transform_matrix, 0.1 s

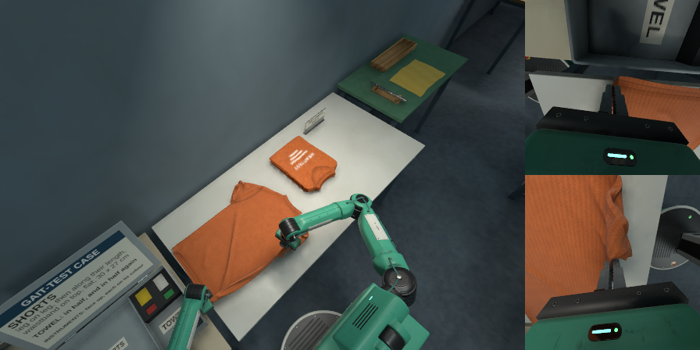R 511 -137 933, 2 -1 -100, -99 -17 -2, 4. L 581 304 872, 1 1 -100, 100 -7 1, 4. Base. Camera 195 235 2240, 44 -35 -82, -67 -74 -4
right matrix: 0.167 -0.986 0.025 0.511 -0.986 -0.167 -0.007 -0.137 0.011 -0.023 -1.000 0.933; gripper: 0.004
left matrix: 0.073 0.997 0.007 0.581 0.997 -0.073 0.005 0.304 0.006 0.007 -1.000 0.872; gripper: 0.004
base: 0.000 0.000 0.000

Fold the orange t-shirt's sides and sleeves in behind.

right matrix: 0.202 -0.979 -0.002 0.533 -0.979 -0.202 -0.007 -0.137 0.006 0.004 -1.000 0.942; gripper: 0.006
left matrix: 0.071 0.997 0.008 0.591 0.997 -0.071 0.006 0.305 0.006 0.008 -1.000 0.873; gripper: 0.000
